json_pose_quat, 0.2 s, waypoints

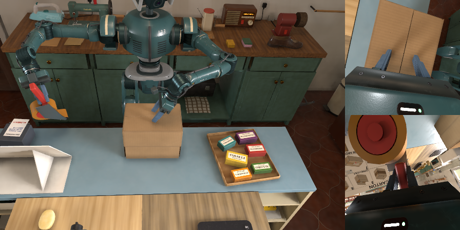R 486 -460 275, 67 34 -66, -32 93 16, 22. L 511 18 209, 2 -51 -86, -100 -1 -1, 58. Base. Camera 1386 -13 1056, -71 9 -69, 7 100 6
{"right": {"position": [0.486, -0.460, 0.275], "rotation": [0.387, -0.117, 0.904, 0.139], "gripper": 0.022}, "left": {"position": [0.511, 0.018, 0.209], "rotation": [0.180, 0.684, -0.680, 0.191], "gripper": 0.058}, "base": [0.000, 0.000, 0.000]}

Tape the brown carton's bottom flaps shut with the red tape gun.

{"right": {"position": [0.492, -0.476, 0.279], "rotation": [0.446, -0.023, 0.879, 0.169], "gripper": 0.001}, "left": {"position": [0.511, 0.018, 0.201], "rotation": [0.180, 0.680, -0.686, 0.185], "gripper": 0.057}}
